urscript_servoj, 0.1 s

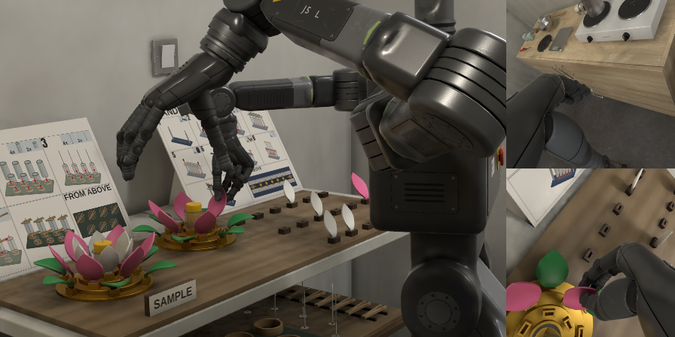R joints 86 51 -86 86 77 -100 141, 507 -340 93, 13 36 -92, -28 -88 -38, 0, tips 15 40 124, 24 54 125, 6 53 125, -10 43 56, -22 42 51. L joints 66 119 -28 137 97 -86 56, 243 424 316, 0 0 -100, -87 -50 0, 96, tips 15 12 123, 21 -106 124, 4 -106 125, -13 -107 122, -28 -104 102. Torso joints 317. Base. Camera -193 1332 504, 34 -92 -19, -94 -34 -3
servoj([1.5015, 0.8979, -1.5084, 1.4946, 1.3440, -1.7475, 2.4653]) # right
rq_move(255) # right
set_thumb([0.015, 0.040, 0.124]) # right
set_index([0.024, 0.054, 0.125]) # right
set_middle([0.006, 0.053, 0.125]) # right
set_ring([-0.010, 0.043, 0.056]) # right
set_little([-0.022, 0.042, 0.051]) # right
servoj([1.1551, 2.0786, -0.4967, 2.3900, 1.6846, -1.4953, 0.9860]) # left
rq_move(0) # left
set_thumb([0.015, 0.012, 0.123]) # left
set_index([0.021, -0.106, 0.124]) # left
set_middle([0.004, -0.106, 0.125]) # left
set_ring([-0.013, -0.107, 0.122]) # left
set_little([-0.028, -0.104, 0.102]) # left
set_torso([0.317])
set_base([0.000, 0.000, 0.0000])

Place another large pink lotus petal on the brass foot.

servoj([1.4985, 0.8989, -1.5090, 1.4912, 1.3415, -1.7436, 2.4625]) # right
set_thumb([0.016, 0.050, 0.121]) # right
set_index([0.023, 0.049, 0.123]) # right
set_middle([0.006, 0.048, 0.122]) # right
set_ring([-0.010, 0.042, 0.056]) # right
set_base([0.000, 0.000, -0.0001])
